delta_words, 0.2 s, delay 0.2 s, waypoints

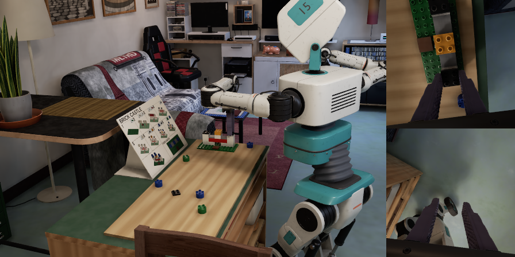R 620 609 2039, 0 100 0, 100 0 1, 44. L 156 709 1952, 0 100 0, 34 0 94, 31. Base. Camera 803, -1 33 94, 100 4 0

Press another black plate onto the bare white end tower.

R up 1 ccw 1 L down 11 tipaway 0 close 10 B500500500
